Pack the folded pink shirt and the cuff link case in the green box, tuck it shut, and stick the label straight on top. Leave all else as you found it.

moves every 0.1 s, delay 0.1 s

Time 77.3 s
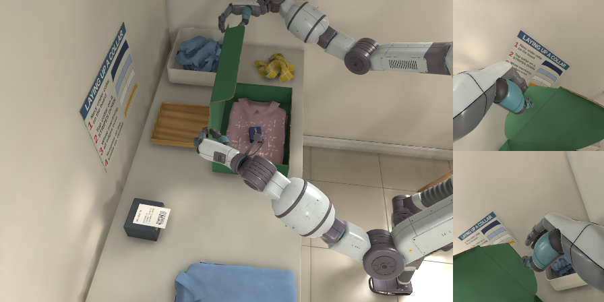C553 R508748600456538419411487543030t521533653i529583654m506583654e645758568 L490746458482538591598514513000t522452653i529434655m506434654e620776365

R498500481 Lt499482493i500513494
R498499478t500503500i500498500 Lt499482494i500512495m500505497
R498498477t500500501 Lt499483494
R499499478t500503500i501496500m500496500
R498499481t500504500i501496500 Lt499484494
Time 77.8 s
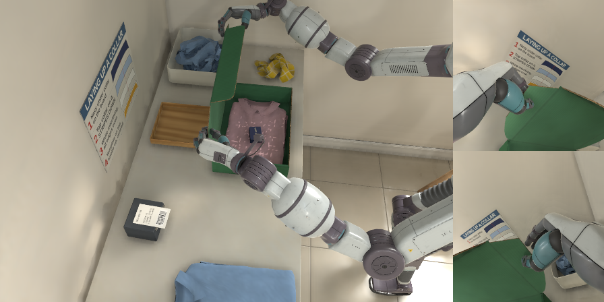C553 R508747590456538419411487543027t521534653i529582655m506583654e647765564 L490746458482538591598514513000t521452653i529433655m505434654e620776365

R499499485t500505500i500495500m500496500 L500503500500499500500i500512496m501505498
R501500492500503500500t500504500i500495500m500496500 L501504500500495500500
R503501498499506500500t500504500i500495500m500496500 L503504500501491499500
R506500500498508501500t500504500i500495500m500496500 L505504501501489499500
R506500500498509501500t500504500i500495500m500496500 L506504501501488500500
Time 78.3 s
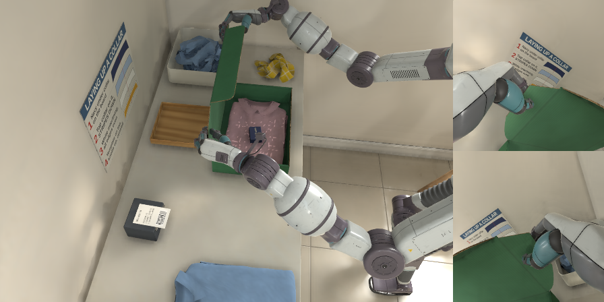C553 R508747585451537421413487548015t522540653i530574655m506576654e650772561 L491746458475537589597513522000t522452653i530434655m506433655e624781369

R506501499499510500500t500504500i500495500m500496500 L506504501501488500500
R506501497499511500500t500504500i500500499m500495500e512521488 L506504501502487499500
R507501496498512500500t499504500i500501500m500495500 L507505502502485499500t499485495i499510496e517519526
R507502495498513500500t499504500i500502500m500501500 L508505503502484499500e516517523
R508501494498515501500t500505500 L509505503502483500500e516516526
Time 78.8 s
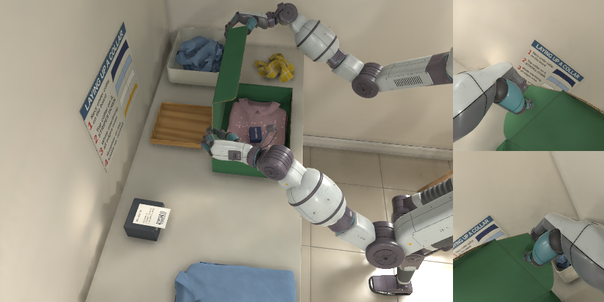C553 R511746584436535432425489565005t521546653i530572654m506571655e658782554 L494745458456535583589511543000t521452653i530434655m506432655e632791380

R509502493497516501500t501503499i500497499m500497499 L509505504502482500500e516515529
R507501493498514501500t502508497i499492498m500493498 L508505504502483499500m500508496e511510523
R504501494498512500500t502513495i499488496m500490497 L505505504502486499500e506506514
R503502494498510500500t503515494 L504504505501489500500t501485495e503503509
R503501493499510500500 L505505505501489500500e502502508
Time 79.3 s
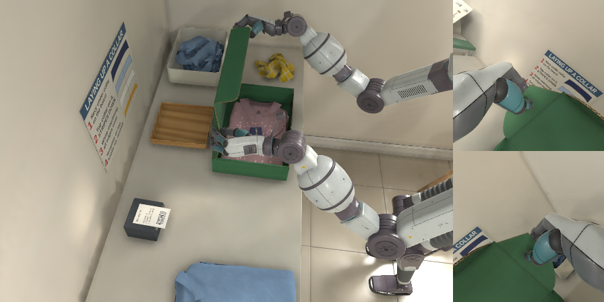C553 R515746582420532449444491582001t520548653i529569654m506570655e661792541 L498745459436532570575509565000t520452653i530434655m505432655e636795388

R505502491499513500500e502513472 L507505507502486499500e503502514
R507502488498516500500e504514470 L510505508503483499500e503502520
R507502487498516500500m500492497e505513472 L511505510502484499500e501501519
R506501486498514500500e504510475 L510505512502486500500e497498514
R505502484498512500500e504509479 L510504513502487500500e494495510
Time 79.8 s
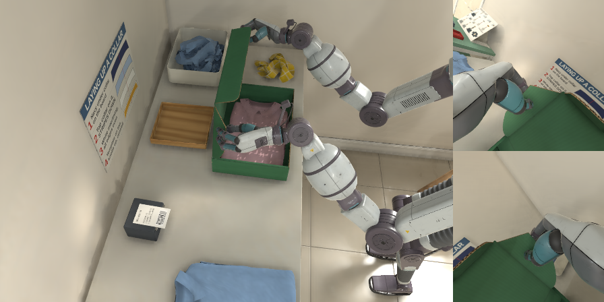C553 R519747579410531469465493594000t520550652i529568653m505571655e663799528 L503746461421531553557507582000t520452653i530434655m505431655e636795394

R505501483498511501500e504508481 L510504515502489500500e492494509
R505502481498509501500e504507483 L510504517502490499500e490492509
R504502481499508500500e504506485 L509504518502491499500e489491509
R501502481499507500500e501504485 L507505517501492500500e490491510
R500502482499507501500e500503485 L506505515501493500500i500511495m501505498e492493510
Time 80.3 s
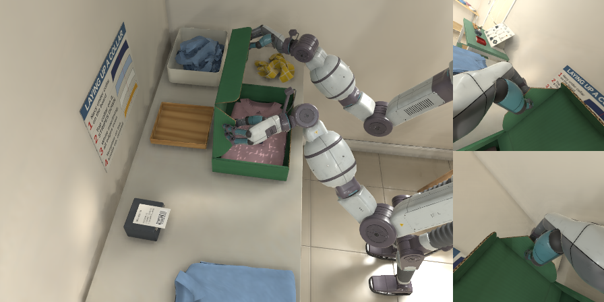C553 R523747572405529485483495599000t521550651i529569654m505569654e665802520 L508746467412529538541504591000t521452653i530433655m505434654e631791398

R500502485499505501500e501503490 L505505513501495500500e494494507
R501502489499503501500e504502497 L505505509500497500500e495496503
R506505492e512504507 L509507506500499500500e501501499
R512507493500500501500e521507517 L515509503500499501500e508507497
R520511493500500502500e533510526 L523514501500500502500e515513493
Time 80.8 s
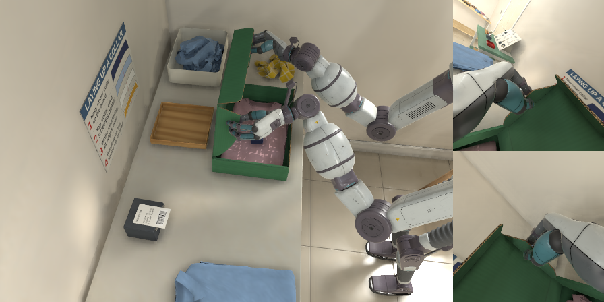C553 R526748568404527493491496600000t522550652i529570654m505568654e671805520 L512747470409527531533504594000t522452653i531432655m506434654e631790399

R526516493500500503500e542511531 L528518500500500502500e520517490
R529520493500499503500e546511526 L531522499501500503500e524518488
R528523493500499503500e544512510 L531525500501500503500e525518487
R525524494501499503500e539512497 L527525500500500503500
R521524494501499502500e535511493 L523525500500501503500
